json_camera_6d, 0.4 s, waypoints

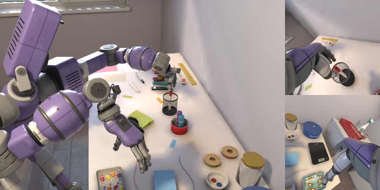R -33 179 838, 0 84 54, 81 31 -49, 96, tips 15 -12 123, 21 106 124, 4 106 125, -13 107 122. L 149 -43 1474, 7 83 55, -35 54 -76, 32, tips 14 -22 124, 24 -68 126, 6 -69 125, -10 -42 61. Camera 913, 0 -84 -54
{"right": {"position": [-0.033, 0.179, 0.838], "rotation": [0.585, -0.436, 0.684, 0.811, 0.313, -0.494], "gripper": 0.096, "thumb": [0.015, -0.012, 0.123], "index": [0.021, 0.106, 0.124], "middle": [0.004, 0.106, 0.125], "ring": [-0.013, 0.107, 0.122]}, "left": {"position": [0.149, -0.043, 1.474], "rotation": [0.933, 0.145, -0.330, -0.355, 0.538, -0.764], "gripper": 0.032, "thumb": [0.014, -0.022, 0.124], "index": [0.024, -0.068, 0.126], "middle": [0.006, -0.069, 0.125], "ring": [-0.010, -0.042, 0.061]}}

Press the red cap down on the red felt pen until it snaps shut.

{"right": {"position": [-0.033, 0.179, 0.838], "rotation": [0.585, -0.435, 0.684, 0.811, 0.314, -0.494], "gripper": 0.096, "thumb": [0.015, -0.012, 0.123], "index": [0.021, 0.106, 0.124], "middle": [0.004, 0.106, 0.125], "ring": [-0.013, 0.107, 0.122]}, "left": {"position": [0.150, -0.047, 1.471], "rotation": [0.933, 0.146, -0.330, -0.355, 0.539, -0.764], "gripper": 0.034, "thumb": [0.015, -0.023, 0.124], "index": [0.024, -0.071, 0.125], "middle": [0.006, -0.071, 0.125], "ring": [-0.010, -0.041, 0.066]}}
